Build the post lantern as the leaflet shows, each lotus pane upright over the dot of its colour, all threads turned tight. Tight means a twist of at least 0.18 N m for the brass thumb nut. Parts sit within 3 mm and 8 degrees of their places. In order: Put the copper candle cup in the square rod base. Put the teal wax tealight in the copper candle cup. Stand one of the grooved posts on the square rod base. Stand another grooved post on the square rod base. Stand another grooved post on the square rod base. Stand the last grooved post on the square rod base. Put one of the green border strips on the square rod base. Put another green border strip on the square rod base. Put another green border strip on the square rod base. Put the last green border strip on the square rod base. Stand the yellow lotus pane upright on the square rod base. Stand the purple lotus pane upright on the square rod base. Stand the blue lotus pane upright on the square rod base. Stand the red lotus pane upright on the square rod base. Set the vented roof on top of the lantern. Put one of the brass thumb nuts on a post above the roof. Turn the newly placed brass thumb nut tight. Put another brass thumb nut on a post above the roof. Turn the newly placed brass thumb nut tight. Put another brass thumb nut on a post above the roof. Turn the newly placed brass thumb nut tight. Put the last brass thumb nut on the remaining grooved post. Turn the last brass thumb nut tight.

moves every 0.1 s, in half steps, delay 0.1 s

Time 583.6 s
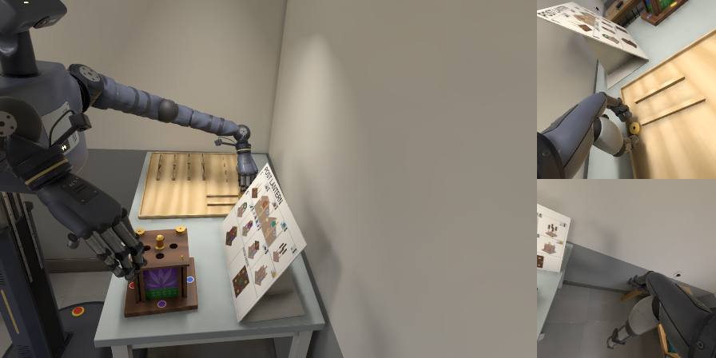C530 R447601353500600500596500473096t515488623i521606624m504606625r487607622l472604602e362588320 L493693560500600500466500594034t515478624i524429625m507429625r490460566l478461559e414624573

L499508498500518500500
L501512498501524502500
L501514498501524502500
L501514498500520500500
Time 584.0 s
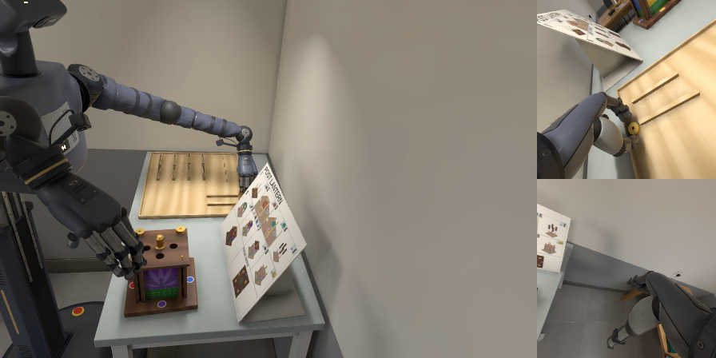C530 R447601353500600500596500473096t515488623i521606624m504606625r487607622l472604602e362588320 L493695560500600500476500597034t515478624i524429625m507429625r490460566l478461559e418625569

L500516500500512500500t500497500i500503500m500502500
L498516501500506500500t500496500i500501500m500501500
L498518501t500498500i500502500m500502500
L498514501t500496500i500502500m500502500
